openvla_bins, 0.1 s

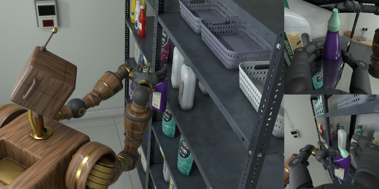R 44 -119 1665, 21 -53 82, 98 13 -16, 109, tips 0 -65 145, 23 62 147, 0 62 147, -23 62 147. L 79 -34 1793, 73 39 -55, -68 39 -62, 41, tips 0 30 144, 23 -27 146, 0 -29 147, -23 -29 146. Camera 1094, 3 -83 -55

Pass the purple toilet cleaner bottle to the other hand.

127 127 129 128 128 128 220 128 128 128 128 128 128 128 128 128 128 128 128 124 111 128 128 121 123 53 128 128 128 128 128 128 128 128 128 128 128 128
